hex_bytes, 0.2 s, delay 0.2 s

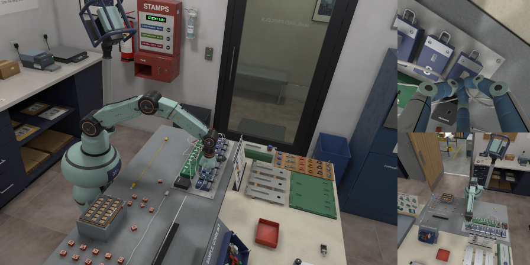R 124 1061 1249, 0 100 0, -28 0 -96, 2, tips 0 -8 145, 8 4 145, -9 4 145. Base. Camera 2023, 4 53 85, 100 -8 0

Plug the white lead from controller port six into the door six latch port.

80880385F800800800FB38007FB80080980C8077FE80C807800800800
